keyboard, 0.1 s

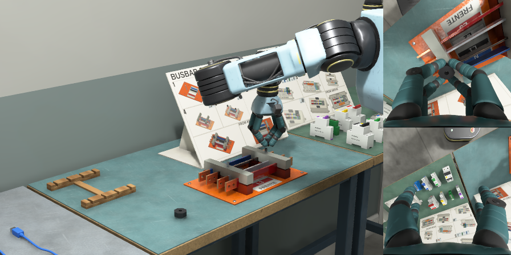R 549 372 1925, 0 100 0, -94 0 -34, 112, tips 19 -66 131, 19 66 131, -19 66 131, -19 -66 131. L 210 563 1687, 0 100 0, -97 0 -22, 4, tips 19 10 130, 19 -10 130, -19 -10 130, -19 9 131. Base. Camera 1511, 0 30 95, 100 0 0

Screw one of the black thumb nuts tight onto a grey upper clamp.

L> x1
